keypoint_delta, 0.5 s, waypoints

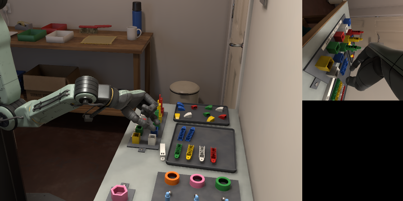R 12 536 962, 74 62 -25, 37 -7 93, 10, tips 19 35 149, 22 76 151, 8 53 89, -13 48 79. Base. Camera 617, 0 42 91, 100 -1 0

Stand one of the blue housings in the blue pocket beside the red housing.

R592488553404528443438529427t501499500i499503499m500500500r500500500 B500500500
